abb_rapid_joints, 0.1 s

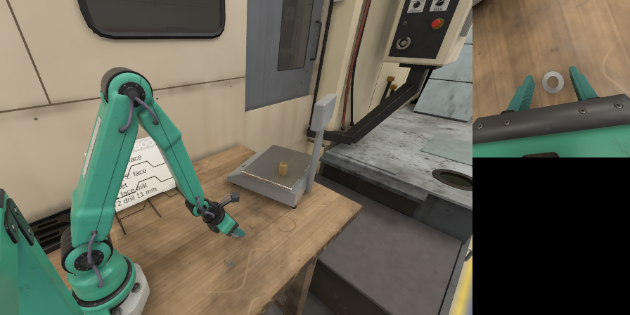R joints 4 21 145 -24 -1, 392 -31 30, 61 -5 -79, -7 -100 1, 59. Camera 39 -451 613, 56 67 -49, 76 -65 0
MoveAbsJ [4.5,21.0,145.1,-23.8,-0.5], vmax, fine, tool0;
g_MoveTo 59.0;

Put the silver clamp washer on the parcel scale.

MoveAbsJ [4.3,21.7,144.9,-24.3,-0.4], vmax, fine, tool0;
